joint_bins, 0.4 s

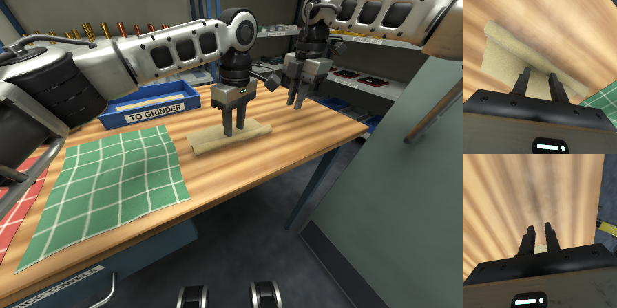R joints 114 28 -109 61 -69 94 -83, 557 -216 916, 0 0 -100, -91 -41 0, 21. L joints 98 3 -83 67 96 -100 -69, 480 -30 884, -1 0 -100, -71 70 1, 38. Torso joints 242. Base. Head -3 43. Camera 122 -4 1120, 73 -4 -68, -5 -100 0

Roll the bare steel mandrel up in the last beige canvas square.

128 128 128 128 128 128 128 48 128 128 128 126 127 128 126 89 128 128 128 128 128 128
